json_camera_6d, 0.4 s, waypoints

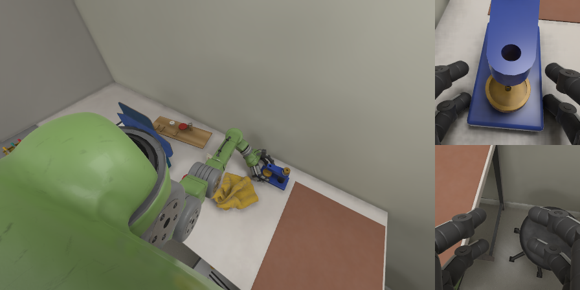R 576 566 309, 27 -7 96, 93 29 -23, 41, tips 18 -28 146, 18 29 147, -18 29 147, -18 -29 147. L 250 137 869, 69 68 26, -47 69 -55, 75, tips 18 45 147, 18 -46 147, -18 -47 147, -18 47 147. Base. Head 39 51. Camera 1654, 0 -62 -78
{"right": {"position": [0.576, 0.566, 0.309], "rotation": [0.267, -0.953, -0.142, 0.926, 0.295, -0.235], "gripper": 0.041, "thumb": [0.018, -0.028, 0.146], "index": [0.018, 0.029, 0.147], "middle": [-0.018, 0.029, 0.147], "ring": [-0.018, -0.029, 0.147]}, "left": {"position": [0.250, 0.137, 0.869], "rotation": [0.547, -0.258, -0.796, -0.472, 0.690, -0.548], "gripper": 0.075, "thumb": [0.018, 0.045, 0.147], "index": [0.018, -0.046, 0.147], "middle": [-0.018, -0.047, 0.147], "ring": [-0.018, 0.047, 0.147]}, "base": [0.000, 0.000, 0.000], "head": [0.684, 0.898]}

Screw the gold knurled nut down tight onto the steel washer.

{"right": {"position": [0.576, 0.566, 0.310], "rotation": [0.265, -0.954, -0.139, 0.928, 0.291, -0.232], "gripper": 0.041, "thumb": [0.018, -0.029, 0.147], "index": [0.018, 0.028, 0.146], "middle": [-0.018, 0.028, 0.146], "ring": [-0.018, -0.028, 0.146]}, "left": {"position": [0.250, 0.138, 0.868], "rotation": [0.551, -0.260, -0.793, -0.468, 0.691, -0.551], "gripper": 0.059, "thumb": [0.018, 0.040, 0.147], "index": [0.018, -0.034, 0.146], "middle": [-0.018, -0.042, 0.147], "ring": [-0.018, 0.040, 0.146]}, "base": [0.000, 0.000, 0.000], "head": [0.683, 0.898]}
